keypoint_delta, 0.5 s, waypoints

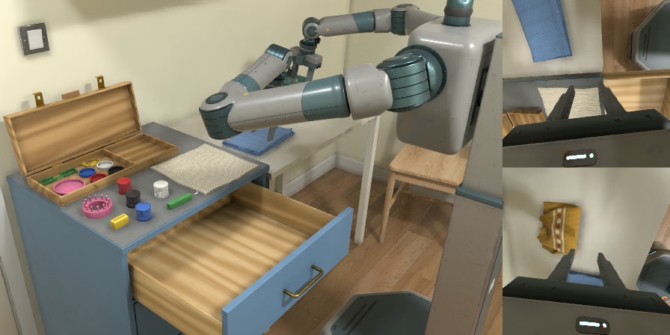R 199 655 1946, -13 99 10, 76 16 -63, 56. L 42 644 1490, -16 98 12, 78 20 -59, 58. Base. Camera 1548, 0 46 89, 100 -1 0

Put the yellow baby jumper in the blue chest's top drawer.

R490517528492495508498502503 L530514610505500497504503496 B500500500
